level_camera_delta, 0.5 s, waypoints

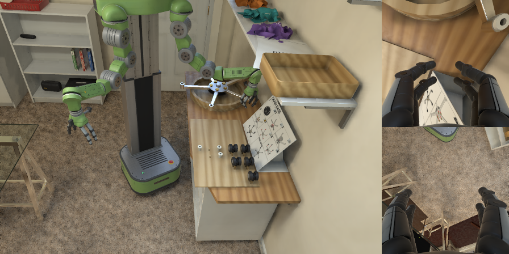R -505 1003 1049, 0 100 0, 88 0 -47, 126, tips 18 -74 147, 18 74 147, -18 74 147, -18 -74 147. L 470 1068 1511, 1 100 1, 92 -1 39, 37, tips 19 26 146, 18 -26 146, -18 -26 146, -18 26 146. Base. Camera 1978, 5 65 76, 100 -7 0

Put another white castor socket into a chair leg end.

R500500500500500500500 L379509347500548501499t500500501i500499500m500500500r500500500 B500500500
